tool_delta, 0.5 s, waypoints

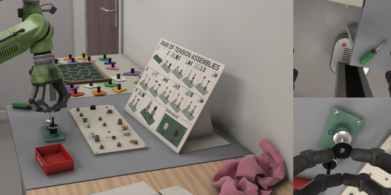R -275 518 1360, 17 97 -17, 71 0 70, 19, tips 18 -17 131, 18 18 131, -18 6 131, -18 -6 131. L -401 386 1689, -1 100 0, 48 0 -88, 126, tips 18 74 147, 18 -74 147, -18 -74 147, -18 74 147. Base. Camera 587, 1 32 95, 100 -2 0

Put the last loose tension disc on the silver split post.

R501500507500500500485t500503499i500494497m500496497r500504497 L500500500 B500500500
